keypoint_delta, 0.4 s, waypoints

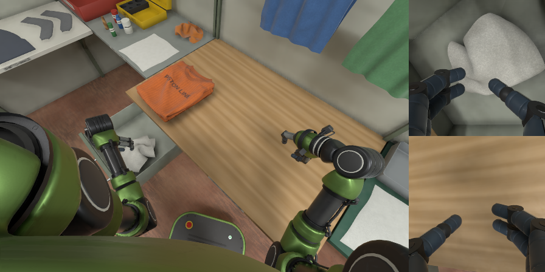R 306 576 283, 2 93 36, 66 26 -71, 39, tips 0 -28 145, 12 27 146, -12 28 147. L -370 774 378, 30 94 17, -93 33 -17, 30, tips 0 24 145, 12 -23 147, -12 -23 147. Base. Head 15 60. Camera 1557, 0 87 50, 100 0 0

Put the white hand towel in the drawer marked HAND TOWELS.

R500500500497499503503501497t500500500i500500500m500500500 L495522484516498495497497518t500496499i500504499m500502499 B500500500 E500500
